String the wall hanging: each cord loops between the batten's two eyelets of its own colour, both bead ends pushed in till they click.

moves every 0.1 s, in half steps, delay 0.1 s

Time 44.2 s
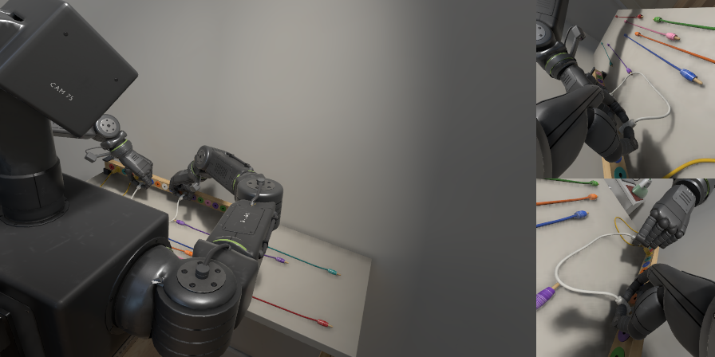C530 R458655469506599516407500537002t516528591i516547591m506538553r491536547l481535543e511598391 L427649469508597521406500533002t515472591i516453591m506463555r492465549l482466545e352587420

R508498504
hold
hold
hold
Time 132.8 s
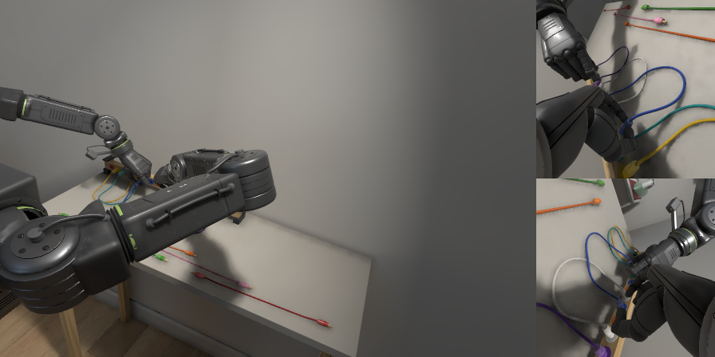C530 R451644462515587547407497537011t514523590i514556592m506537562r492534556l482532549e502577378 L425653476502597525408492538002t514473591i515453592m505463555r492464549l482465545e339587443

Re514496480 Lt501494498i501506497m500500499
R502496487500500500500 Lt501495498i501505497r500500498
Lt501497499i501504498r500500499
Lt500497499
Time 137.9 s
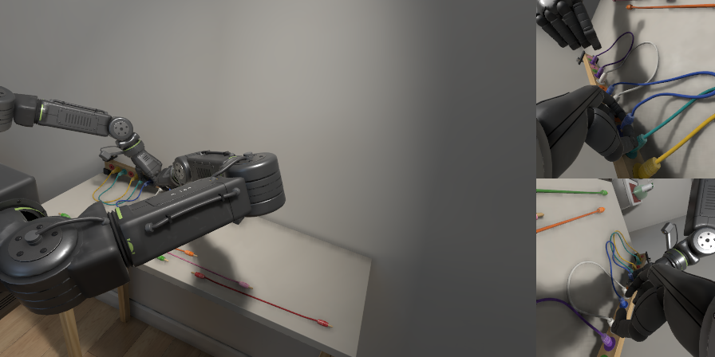C530 R453643457515587547407497537010t514523590i514556592m506537562r492534556l482532549e505575373 L430655482500596528408489537000t516470589i516454591m505462553r492463547l482464543e348590443

hold
hold
L498500501t501486493i503516489
L497500497t501499499i500501500
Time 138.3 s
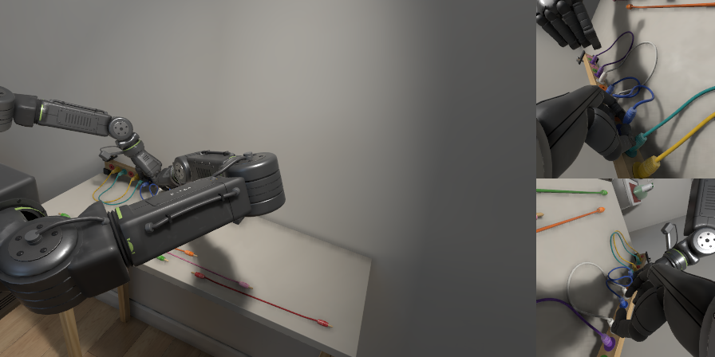C530 R453643457515587546407497537010t514523590i514556592m506537562r492534556l482532549e505575373 L429655482500596528408489537000t514466587i517459589m505462553r492463547l482464543e348590443

Lt501505501i499494503
L497500497501500497500t501506501i499493503
L496500495504500494500t501506501i499493502
L494500489509500488500t500505501i499495500
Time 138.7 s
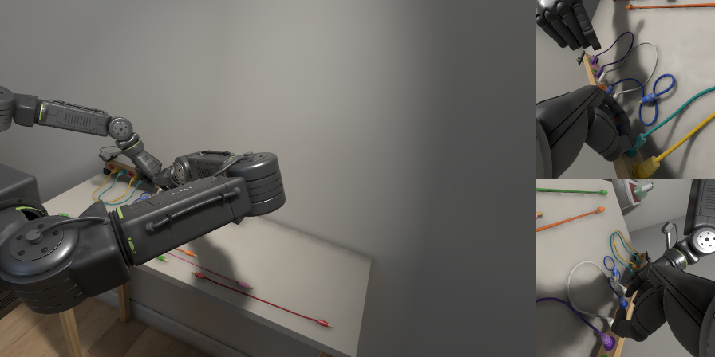C530 R454643457515587546407497537010t514523590i514556592m506537562r492534556l482532549e505575373 L429655482501596528408490537000t515468588i516455592m505462553r492463547l482464543e347590443

L489500481511500483500t500506502i499495500e460494499
L486500471512502479500t501506501i500497500
L482498468510502475500t501506501
L485496469510500475500t502505501
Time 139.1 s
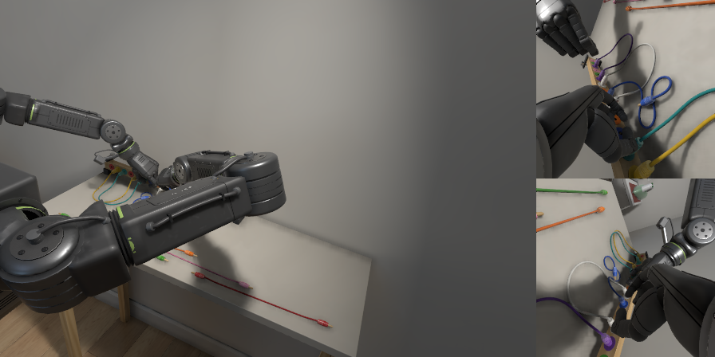C530 R454643457515587546407497537010t514523590i514556592m506537562r492534556l482532550e505575373 L429654480508594534407495537006t514474589i515448592m505462553r492463547l482464543e341589443

L491496480509500482500
L496496489t500499501i499498500m500501503r500500501l500501501
Lt499497500m500500505r500503503l500502504
L499498496499500498500t499497500m500500505r500501503l500501503
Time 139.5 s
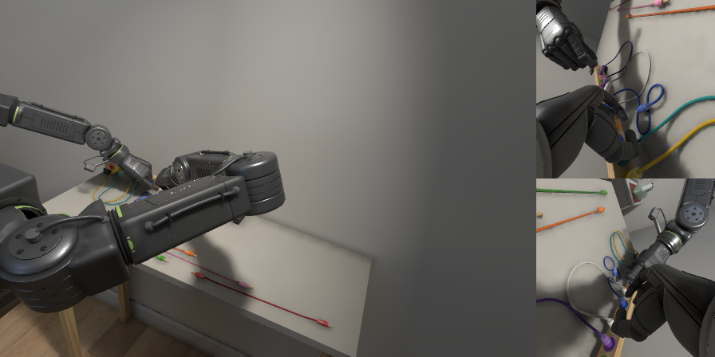C530 R453643457515587546407497537010t514523590i514556592m506537562r492534556l482532550e505575373 L427654477518590538407503537010t516478590i515448592m505462553r492463548l482465543e334589443

Lt499498500i500499499m500500505r500502505l500501505
Lt500499501i500500499m500501504
L501500496500506500500t500501501i500498500m500501504r500501504
L501500491499514503500i500499500r500500502l501501502
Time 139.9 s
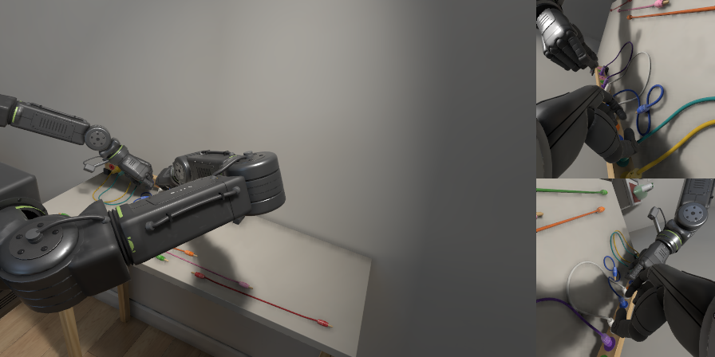C530 R453643457515587546407497537010t514523590i514556592m506537562r492534556l482532550e505575373 L427654477519590538407504537008t514475590i515446592m505463560r492466553l482467548e333589442

L502502489497524503500t500502500i500499500r500500502
L504504486496532506500
L505506483496538506500
L506506481496540506500
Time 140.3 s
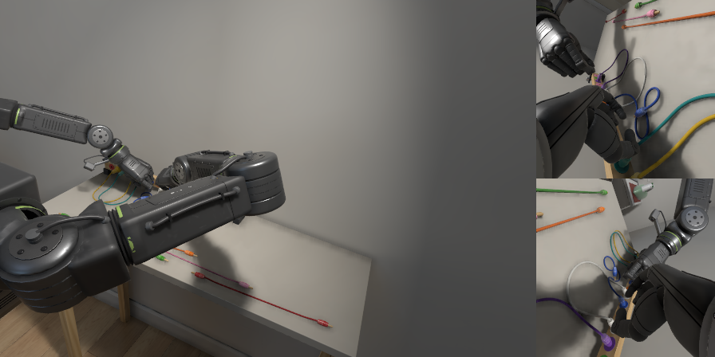C530 R453643457515587546407497537010t514523590i514556592m506537562r492534556l482532549e505575373 L427655475522591535412503547010t514476590i515445592m505463562r492466555l482467550e334593442

L505506479496540506500
L506506481496540506500
L504512482496536506500
L504518486498532505500e538516499
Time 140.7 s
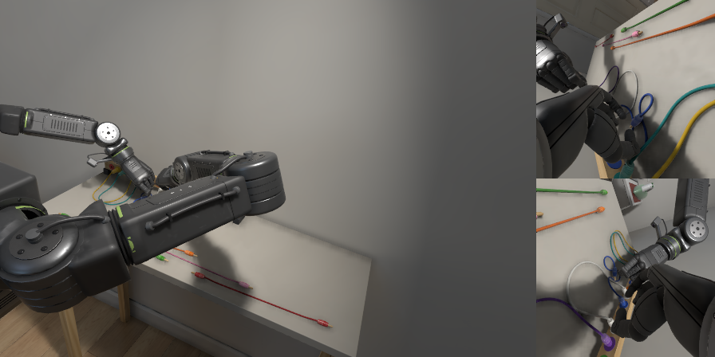C530 R453643457515587546407497537010t514523590i514556592m506537562r492534556l482532550e505575373 L429656472525593527425501567010t514477590i515445592m505463562r492466555l482467550e339598442

L504526488499522503500t500495500i500505500e534514501
L502530493499514503500
L501524496i501505500
R499498498 Li501505500
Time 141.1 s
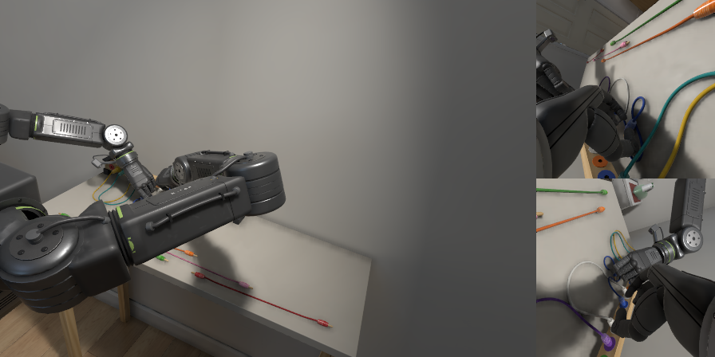C530 R454643457515587546407497537010t514523590i514556592m506537562r492534556l482532550e505575373 L430660470527594521436501577005t514474590i515448592m505463562r492466555l482467550e344600442

Lt500499500i501505500
Lt500504500i500505500
L497502499t500499499i500503498
Lt501495498i501506497m500500498r500500498l500500498
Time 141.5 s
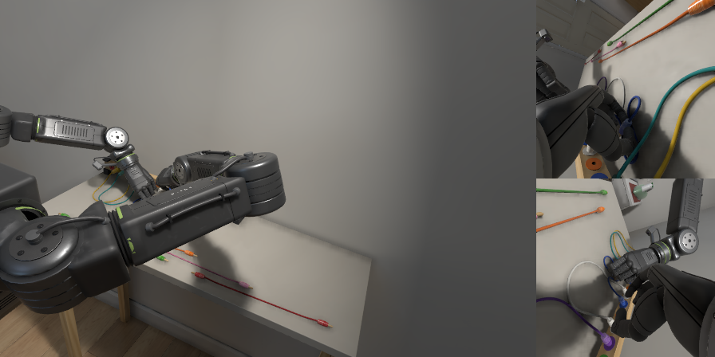C530 R454643457515587546407497537010t514523590i514556592m506537562r492534556l482532549e505575373 L430661470527594521437501578003t514473591i515452592m505463562r492466555l482467550e345601442

Lt501491497i501507496m500500497
Lt501492497r500500497
L499492496502498499500t501492497m500500497l501500498
L495476493i501507496r500500498
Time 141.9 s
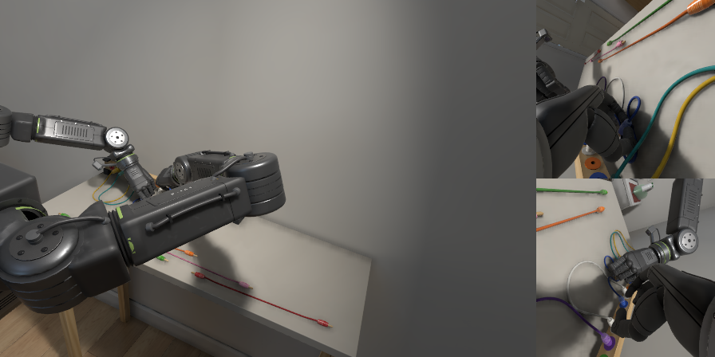C530 R454643458515587546407497537010t514523590i514556592m506537562r492534556l482532549e505575373 L429662470527594521437501578001t514472590i515453591m506463559r492466553l482467548e345601442

L485460482502490499500m500500497r500500498l501500498
L473452465502478499500r500500498l500500498
L461456450502466499500
L455462439501460497500m500500498r500500498l500500498e412444491
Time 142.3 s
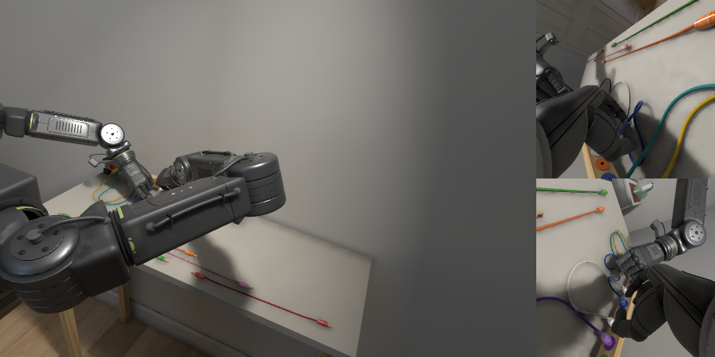C530 R454643458515587546407497537010t514523590i514556592m506537562r492534556l482532550e505575373 L428657468526594524433500574001t514472590i515453591m506463556r492467551l483467546e339597443

L452466436501456497500
L454468436501456497500
L458472441501460497500m500499498r499499499l500499499
L464476447499466498500
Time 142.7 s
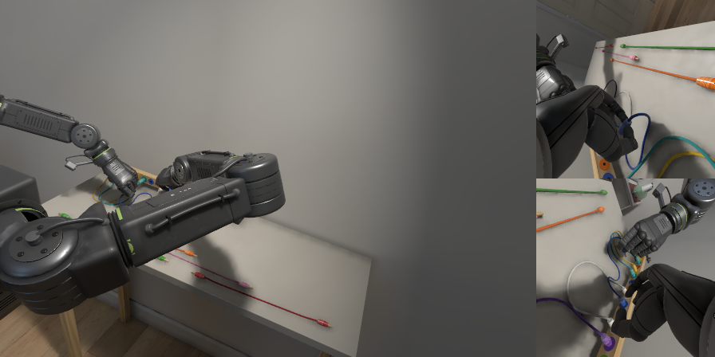C530 R454643458515587546407497537010t514523590i514556592m506537562r492534556l482532550e505575372 L420651458520593531417499555001t514472590i515453591m506463555r492467549l483467544e325587441

L473482461499476498500
L485488476497486499500
Lr500499499l500499499
hold
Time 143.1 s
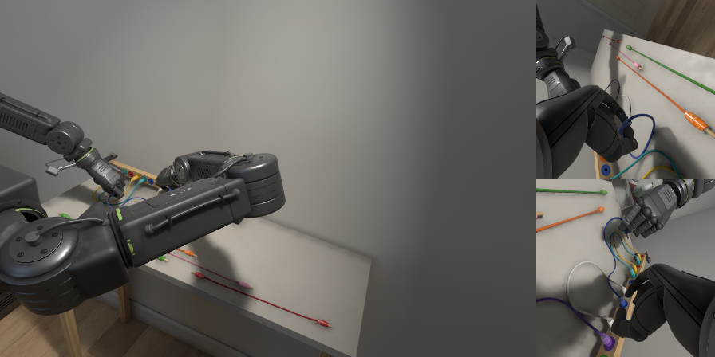C530 R454643457515587546407497537010t514523590i514556592m506537562r492534556l482532550e505575373 L415648452516593534409500541002t514472590i515453591m506462553r491466548l482466544e319579438

hold
hold
L512504521501498502500
L525510546500498506500
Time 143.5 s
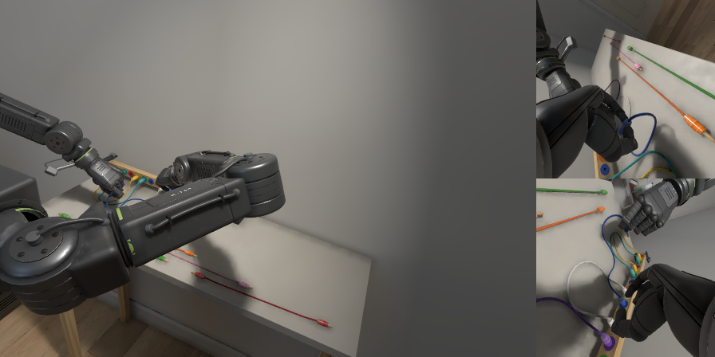C530 R454643458515587546407497537010t514523590i514556592m506537562r492534556l482532550e505575373 L414648451515593534409500540002t514472590i515453591m506462553r492465548l482465543e319579438

L539516575500496511500e565514522
L549520591500496513500e583520524
L550518593500496513500e586522521
L545518586501496510500
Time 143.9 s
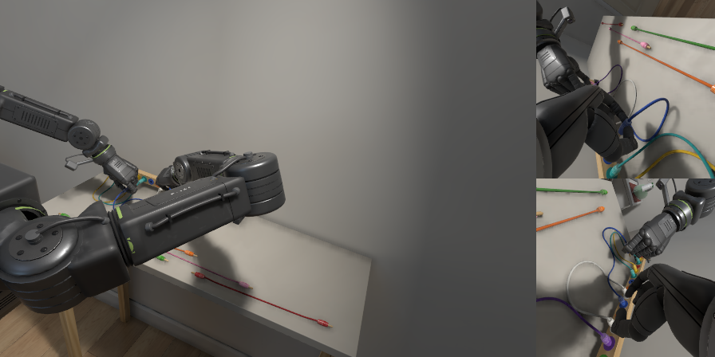C530 R454643458515587546407497537010t514523590i514556592m506537562r492534556l482532550e505575373 L421650464509594534408495539002t514472590i515453591m506462553r492465548l482465543e327581441

L537518568501496508500
L529518551502498506500
L517512530501498504500
hold
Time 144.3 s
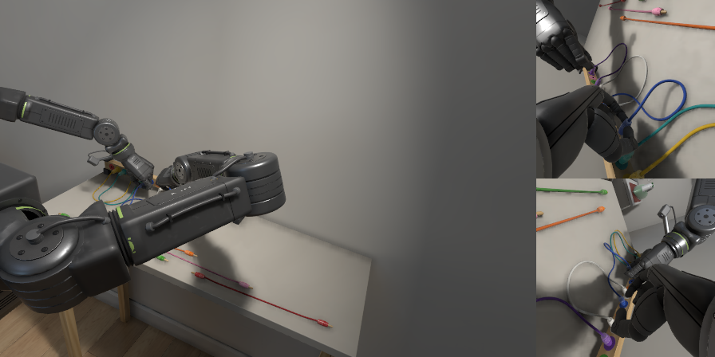C530 R454643458515587546407497537010t514523590i514556592m506537562r492534556l482532550e505575373 L427654476504594533408490537002t514472590i515453591m506462553r492465548l482465543e339586443

hold
hold
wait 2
L499500503502502499500
L499500504
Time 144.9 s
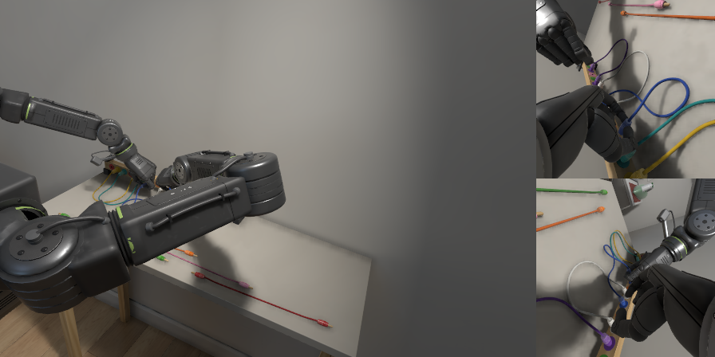C530 R454643458515587546407497537010t514523590i514556592m506537562r492534556l482532550e505575373 L427654477503594534408490537002t514472590i515453591m506462553r492465548l482465543e341587443

L501500508503502501500
L503500508
L503500508
L504498505
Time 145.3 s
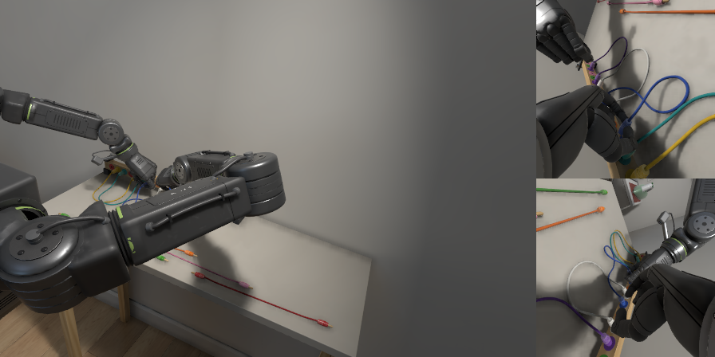C530 R454643458515587546407497537010t514523590i514556592m506537562r492534556l482532550e505575373 L428654478503594535408489538002t514472590i515453591m506462553r492465548l482465543e342588443

hold
L500498500
hold
hold
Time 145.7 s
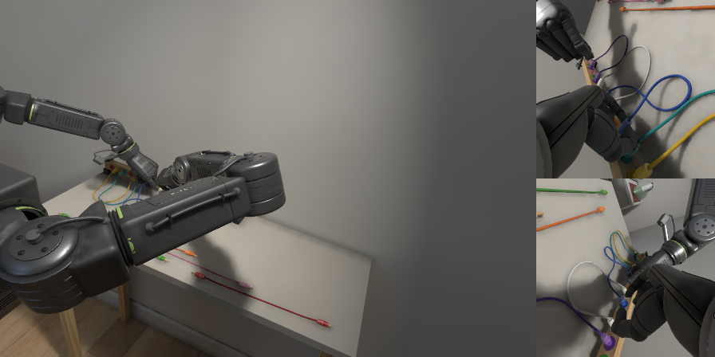C530 R454643458515587546407497537010t514523590i514556592m506537562r492534556l482532550e505575373 L428654479503594535408489538001t515472590i515453591m506462553r492465548l482465543e343588443

hold
L501498502t501491496i502510495r500499500
L501500504t502484491i503515490m500500501l500500501
L502500506t503481489i505518487
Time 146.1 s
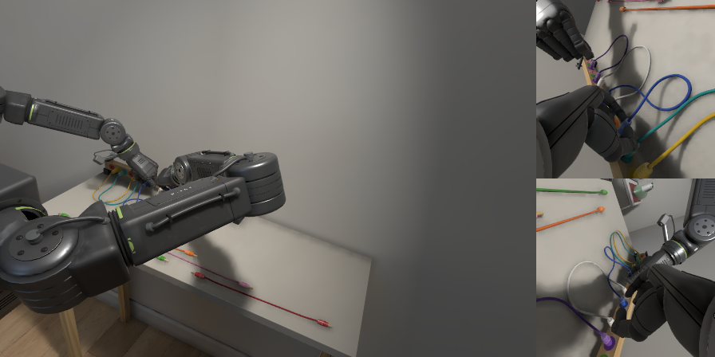C530 R454643457515587546407497537010t514523590i514556592m506537562r492534556l482532550e505575373 L428654479503594535408489538001t515472590i516453592m506462553r492465548l482465543e343588443

L501500508500498500500i504518486
L501500508t502481489i504519486m500500499l500499499
L500500511r500500499
L500502511
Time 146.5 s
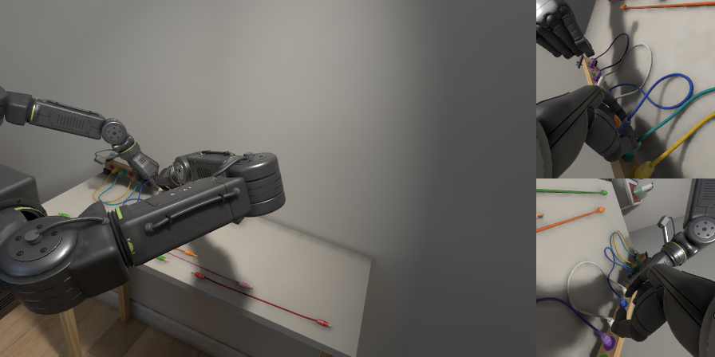C530 R454643457515587546407497537010t514523590i514556592m506537562r492534556l482532550e505575373 L429654480503594535408489537000t515471589i516454591m506462553r492464548l482465543e344589443

L501500510
L501500510
hold
hold
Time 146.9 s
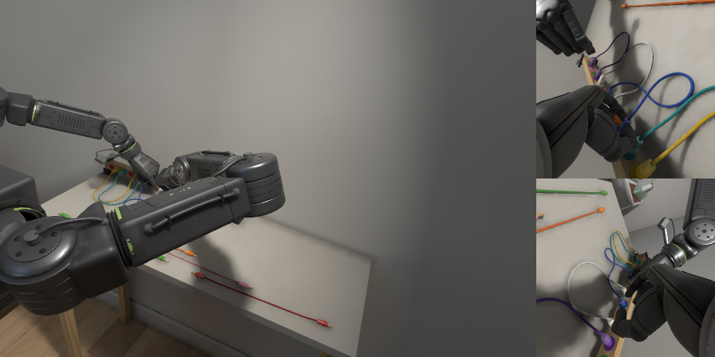C530 R454643457515587547407497537010t514523590i514556592m506537562r492534556l482532550e505575373 L429655481503594535408489537000t515470589i516453591m506462553r492464547l481465542e344589443

hold
L497502503t501490496i502511494
L496502499t499500500i500501500
Lt500501500i500499500
L496500499499500498500t500502500i500499500
L495500498502500495500t500502500i500499499
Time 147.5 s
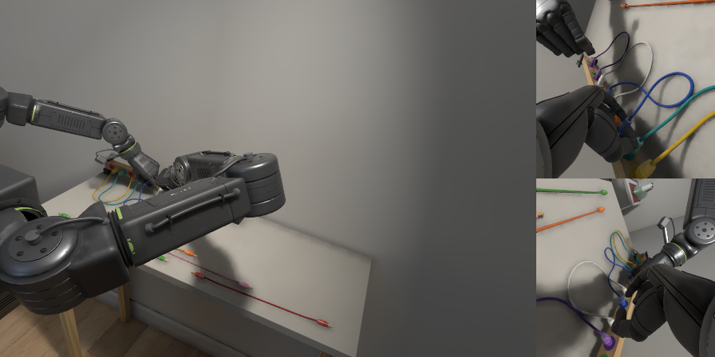C530 R454643457515587546407497537010t514523590i514556592m506537562r492534556l482532550e505575373 L429655481503594535408489537002t515472589i515452592m506462553r492464547l481465542e344589443

L495500493503500490500t500503500i500498499
L491500486504500486500t500505500i500497499
L489500481504500482500t500505501
L488498479503500478500t500505501i500499500e461508497
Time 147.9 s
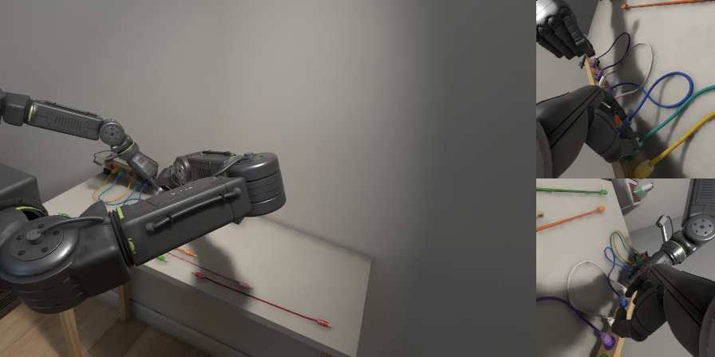C530 R454643458515587546407497537010t514523590i514556592m506537562r492534556l482532550e505575373 L428654480507593536407492537005t515473588i515449591m506462553r492464547l481465542e341589443

L488496479503500478500e463510496
L493496486503500484500
Lt500498500i499498500m500501504r500502502l500501501
Lt500497501m500502506r500502505l500502504
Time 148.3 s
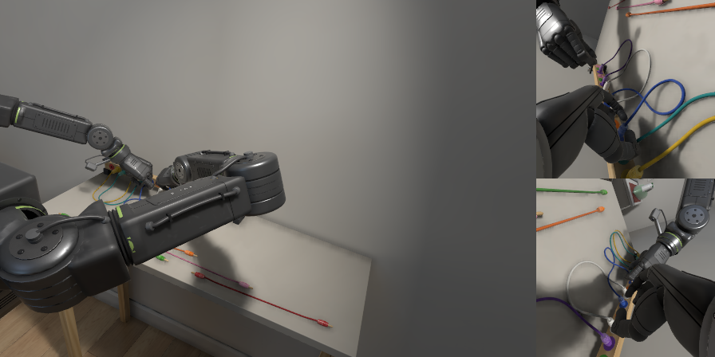C530 R454643458515587546407497537010t514523590i514556592m506537562r492534556l482532550e505575373 L427654477517591538407502537010t515478589i515448591m506462553r492464547l481465542e334590443

Lm500502506r500501504l500501503
Lm500500505r500500503l501501505
Lm500499504r500500502l501500503
L499500496504500499500t500496500i501505500r500500504l501501504
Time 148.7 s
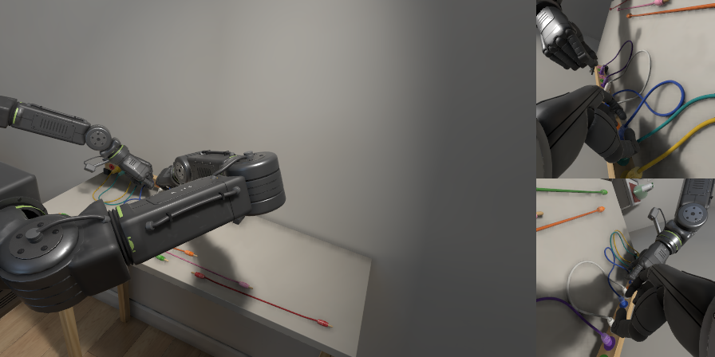C530 R454643458515587546407497537010t514523590i514556592m506537562r492534556l482532550e505575373 L427654477518590539407503537007t515475590i515446591m506464559r492466551l481466546e334590442

L500500494509500497500
L499500492513500493500t500496500
Li500505500r500500501
hold
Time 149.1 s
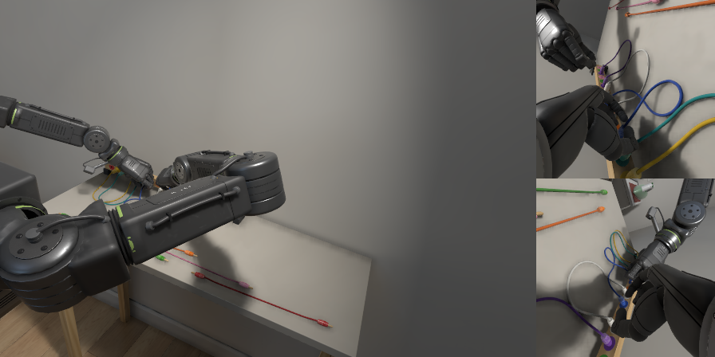C530 R454643458515587546407497537010t514523590i514556592m506537562r492534556l482532550e505575373 L427654477520588542407503537002t515472590i516451591m506463562r492466555l482467550e333590442

Lt499498500i500505500
L502500499t500497500i501505500
L504500505t500496500i501505499
L506500511t500496500i501505499
